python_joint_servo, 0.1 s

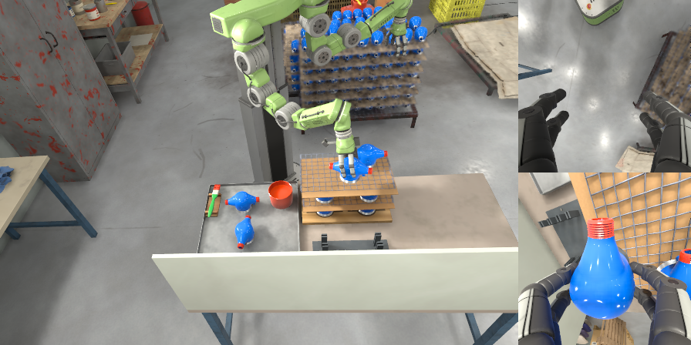R joints -1 13 49 65 123 140 3, 627 -202 326, 30 -5 -95, -50 84 -20, 70, tips 19 -44 146, 18 43 146, -18 41 146, -18 -45 147. L joints 68 8 85 21 64 -152 -35, 263 645 343, 1 0 -100, -87 50 -1, 111, tips 18 64 147, 18 -64 146, -18 -64 147, -18 64 147. Torso joints 779. Base. Camera 1197 -1039 1396, -56 39 -73, 67 73 -12
right.servo_j([-0.012, 0.221, 0.855, 1.136, 2.145, 2.449, 0.055])
right.gripper.move(0.070)
right.move_thumb(0.019, -0.044, 0.146)
right.move_index(0.018, 0.043, 0.146)
right.move_middle(-0.018, 0.041, 0.146)
right.move_ring(-0.018, -0.045, 0.147)
left.servo_j([1.192, 0.134, 1.487, 0.375, 1.120, -2.654, -0.604])
left.gripper.move(0.111)
left.move_thumb(0.018, 0.064, 0.147)
left.move_index(0.018, -0.064, 0.146)
left.move_middle(-0.018, -0.064, 0.147)
left.move_ring(-0.018, 0.064, 0.147)
torso.move(0.779)
base.move(0.000, 0.000, 0.000)

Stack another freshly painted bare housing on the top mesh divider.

right.servo_j([-0.082, 0.342, 0.761, 1.072, 2.234, 2.365, 0.061])
right.gripper.move(0.055)
right.move_thumb(0.019, -0.009, 0.138)
right.move_index(0.018, -0.010, 0.126)
right.move_middle(-0.018, -0.012, 0.125)
right.move_ring(-0.018, 0.009, 0.127)
left.servo_j([1.194, 0.133, 1.488, 0.375, 1.122, -2.655, -0.604])
left.gripper.move(0.112)
